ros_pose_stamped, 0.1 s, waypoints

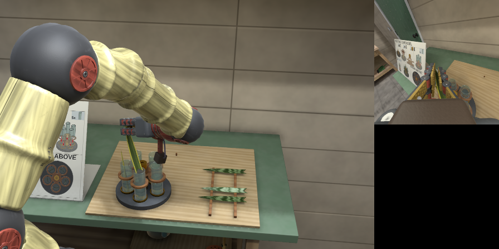R 530 -201 1107, 84 35 -42, 28 -93 -21, 7. Camera -454 -66 1665, 83 -26 -49, -29 -96 1
pose: {position: {x: 0.5300, y: -0.2009, z: 1.1069}, orientation: {x: -0.839, y: -0.067, z: -0.514, w: 0.168}}
gripper: {position: 0.0066}

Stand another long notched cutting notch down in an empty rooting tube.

pose: {position: {x: 0.5100, y: -0.2087, z: 1.1028}, orientation: {x: -0.793, y: -0.064, z: -0.577, w: 0.187}}
gripper: {position: 0.0000}
